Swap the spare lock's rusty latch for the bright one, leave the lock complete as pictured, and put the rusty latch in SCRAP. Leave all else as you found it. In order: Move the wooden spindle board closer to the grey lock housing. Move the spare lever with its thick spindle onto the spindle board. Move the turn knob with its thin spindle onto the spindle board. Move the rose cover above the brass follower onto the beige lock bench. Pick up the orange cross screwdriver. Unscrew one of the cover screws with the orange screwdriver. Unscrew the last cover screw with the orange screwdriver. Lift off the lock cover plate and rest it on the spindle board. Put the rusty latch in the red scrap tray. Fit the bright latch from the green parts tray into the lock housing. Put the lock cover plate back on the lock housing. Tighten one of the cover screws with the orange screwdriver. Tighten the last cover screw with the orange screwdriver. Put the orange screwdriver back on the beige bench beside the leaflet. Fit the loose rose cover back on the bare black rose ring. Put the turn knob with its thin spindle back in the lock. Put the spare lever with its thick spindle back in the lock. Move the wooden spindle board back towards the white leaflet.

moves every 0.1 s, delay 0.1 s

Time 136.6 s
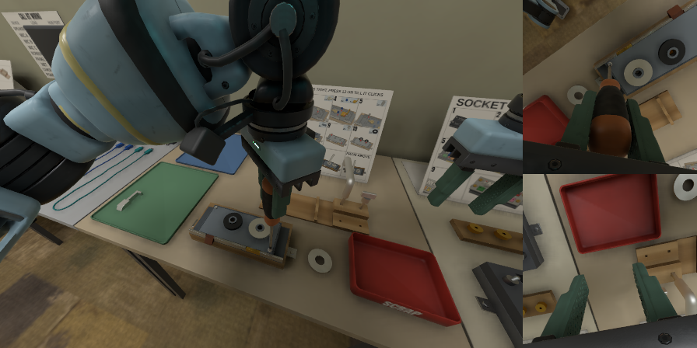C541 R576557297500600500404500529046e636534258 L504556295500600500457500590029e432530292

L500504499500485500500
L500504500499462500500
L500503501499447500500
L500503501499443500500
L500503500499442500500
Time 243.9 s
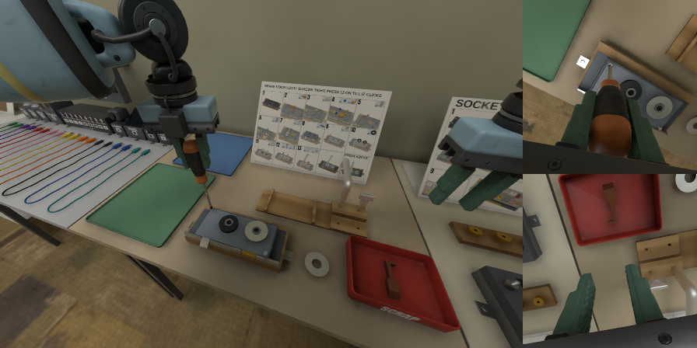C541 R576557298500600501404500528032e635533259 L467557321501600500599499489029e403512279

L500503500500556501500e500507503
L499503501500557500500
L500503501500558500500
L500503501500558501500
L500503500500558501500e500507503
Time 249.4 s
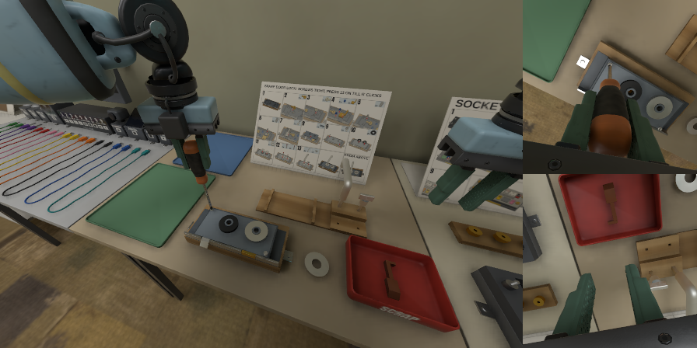C541 R576557298500600501404500528032e635533259 L467557321501600500599500490029e403513279

L500503501500556501500
L499503500500557500500e498509503
L499503500500558500500
L500503500500558500500
L500503501500558501500
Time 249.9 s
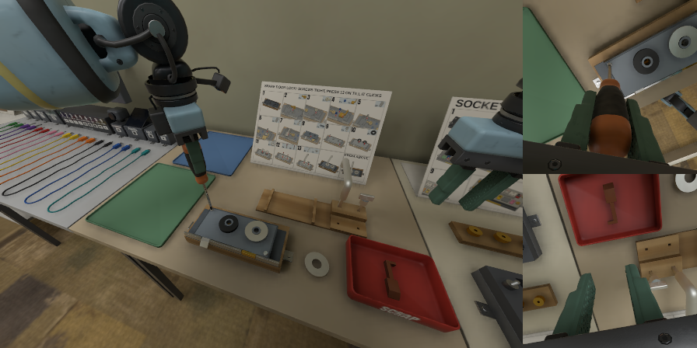C541 R576557298500600501404500528032e635533259 L467557322500600500541500409029e403516281

L500503501500558501500e500508503
L500503500500558500500
L500503500500558500500
L500503500500558500500
L500503500500558501500
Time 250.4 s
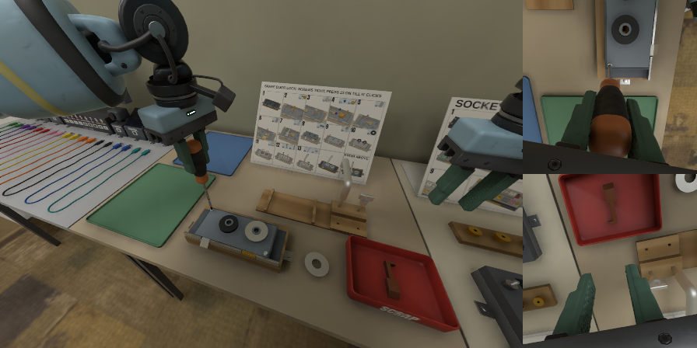C541 R576557298500600501404500528032e635533259 L467557322500600500440500420029e403521283

L500503500500558501500e500507502
L500503500500544500500
L500503500499521500500
hold
hold
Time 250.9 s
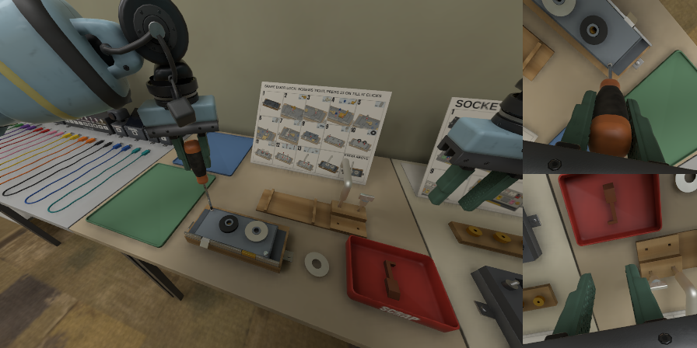C541 R576557298500600501404500528032e636533259 L467557322500600500402500479029e403524284

hold
L500499500e501495499
L500495500499496500500e500488496
L500494500500477500500e500485495
L500496500500455500500e500486495
L500499500500445500500
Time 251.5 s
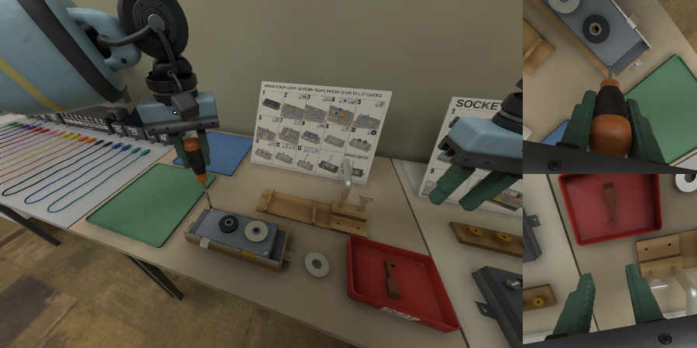C541 R576557298500600500404500528032e635533259 L467556322500600500406500465029e403520282

L500500500500444499500
L500500500500444499500
L499499500500443500500e501489496
L500499500500443500500
L500500500500443500500
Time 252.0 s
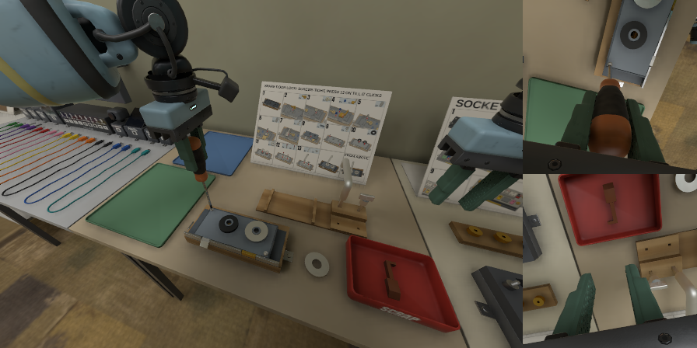C541 R576557298500600501404500528032e636533259 L467556322500600500473500404029e403515280

L499500500500445499500
L499499500500447499500
L500500499500447500500
L501500499500444500500
L500499500500443500500e502489495
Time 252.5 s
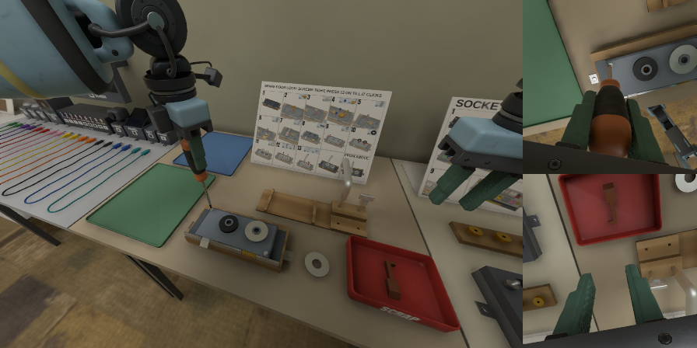C541 R576557298500600501404500528032e636533259 L467556322500600500576500435029e403511279

L500499500500443499500
L500500500500444499500
L500500500499444500500e504487494
L500499500499443500500
L501499500500443500500
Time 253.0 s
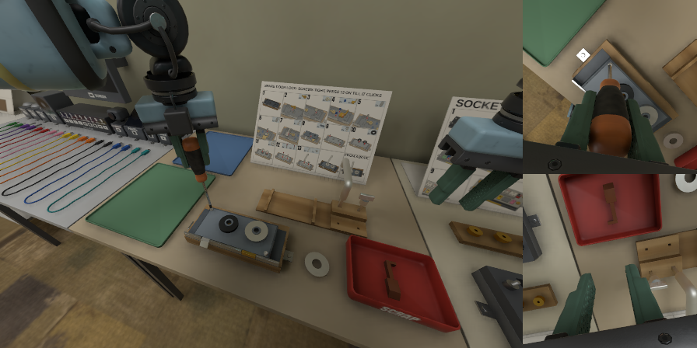C541 R576557298500600501404500528032e636533259 L467556321500600500594500535029e405505276

L500500499500443500500
L500500500500443499500e505485492
L500499500500443499500
L500499500500445500500
L500502500500462500500
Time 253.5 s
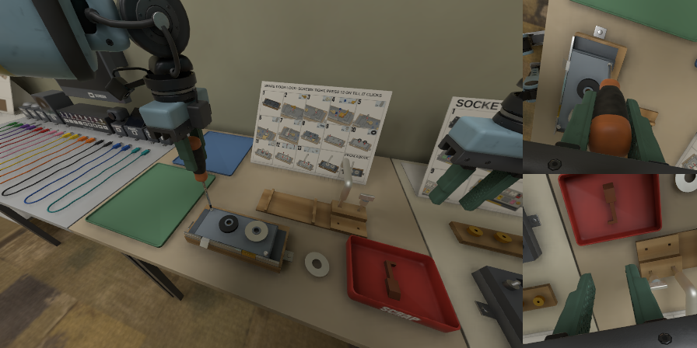C541 R576557298500600501404500528032e635533259 L467555321501600500514500599029e407498272

L501504500
L500505500500497500500e497507504
L500505500500501500500e495511506
L499504500500517500500e493515508
L499503500500538500500e495511506
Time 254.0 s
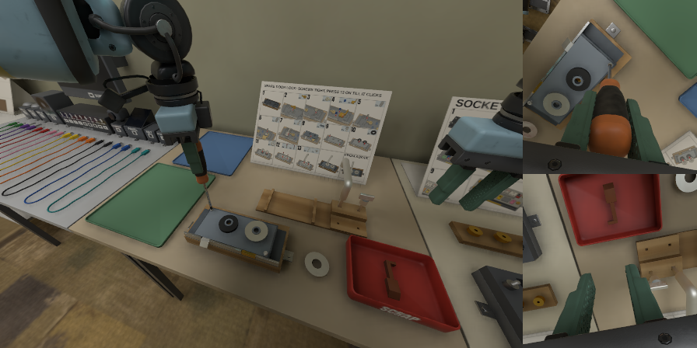C541 R576557298500600501404500528032e635533259 L467557321500600500480500598029e407498272

L499503500500551500500
L500503500500556501500
L500503500500557501500
L499503501500557501500
L499503501500558500500e496512505
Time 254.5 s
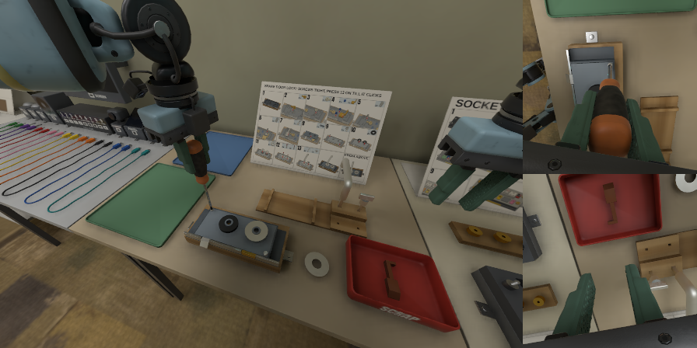C541 R576557298500600501404500528032e635533259 L467557321500600500555500583029e405505276

L499503501500558500500
L499503500500558501500
L499503500500558501500
L499503501500558500500
L499503501500558500500e499509504
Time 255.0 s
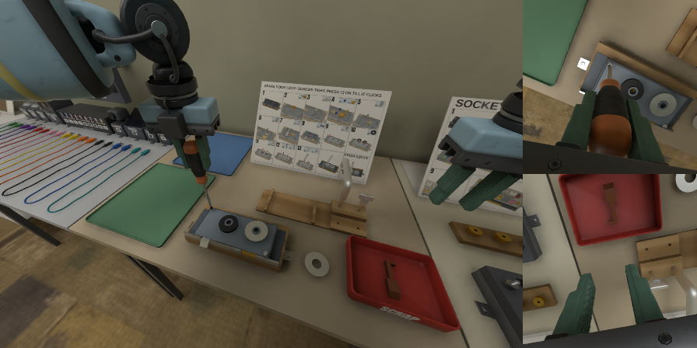C541 R576557298500600501404500528032e635533259 L467557321500600500598500481029e403511279

L500503501500558501500
L500503500500558501500
L500503500500558500500
L499503500500558500500
L500503500500557500500e499509503
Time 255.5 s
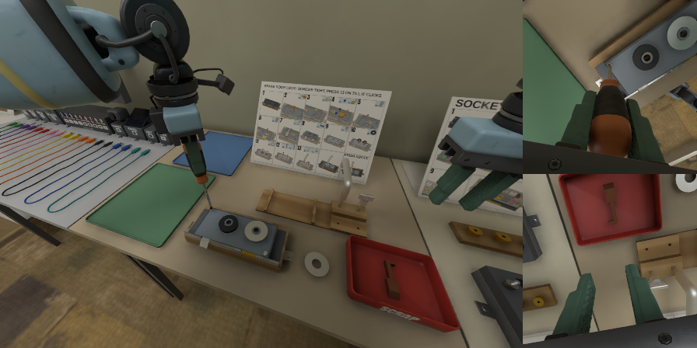C541 R576557298500600501404500528032e635533259 L467557322500600500540500408029e403517281

L500503500500557500500
L500503500500558501500
L501503500500559501500
L500503500500558500500e501507503
L500503500500558500500
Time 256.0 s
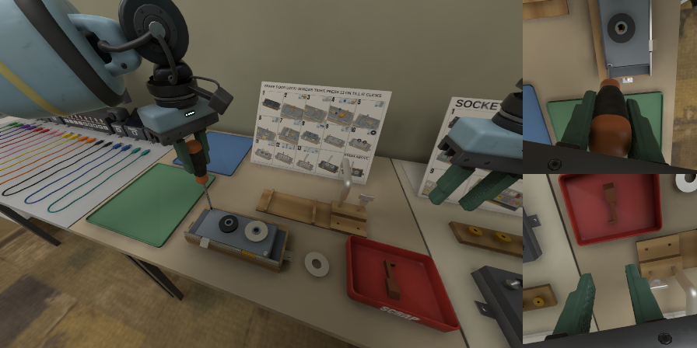C541 R576557298500600501404500528032e635533259 L467557322500600500431500427029e403522283

L500503500499543500500
L500503500499520500500
L500503500
hold
hold
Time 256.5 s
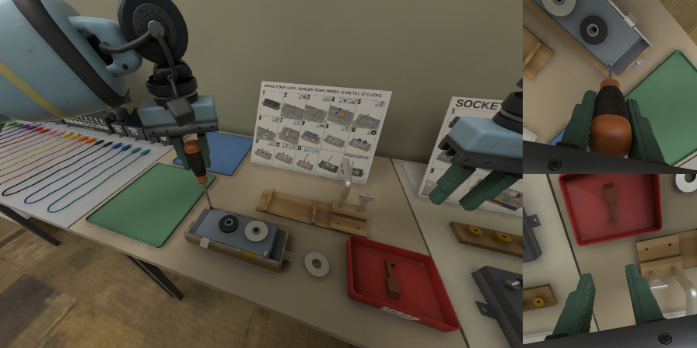C541 R576557298500600501404500528032e635533259 L467557322500600500402500479029e403523283

L501500500
L501496500e501492498
L500494500500486500500e500482494
L500495499500463500500e499482493
L499499499500448500500
L500500501500444499500
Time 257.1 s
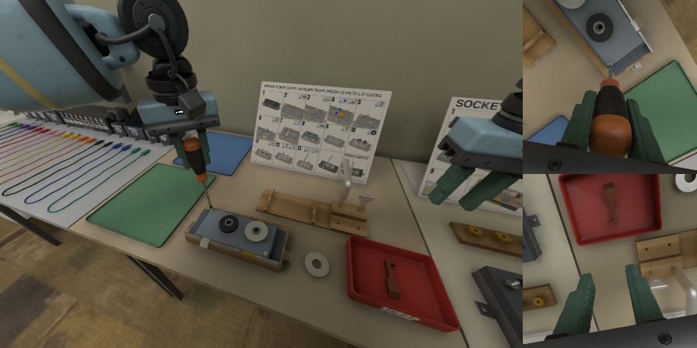C541 R576557298500600501404500528032e635533259 L467556322500600500411500455029e403518282

L500500501500443499500
L500499500500443500500e500489495
L499499499499444500500
L500499500500443499500
L500500500500444499500
